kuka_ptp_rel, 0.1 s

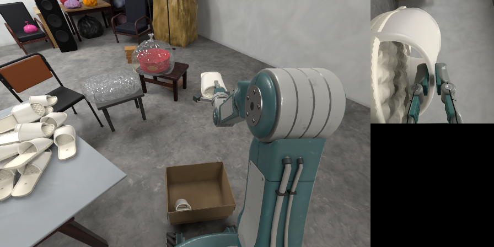R joints 5 22 120 0 -52 -90, 640 -49 1073, 100 -8 1, -1 -1 100, 7. Base. Head -6 46. Camera 22 147 1484, 69 -7 -72, -10 -99 0

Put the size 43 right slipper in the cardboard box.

PTP_REL {A1 -0.12, A2 0.15, A3 0.56, A4 0.15, A5 0.41, A6 -0.10}
GRIP(0.0)
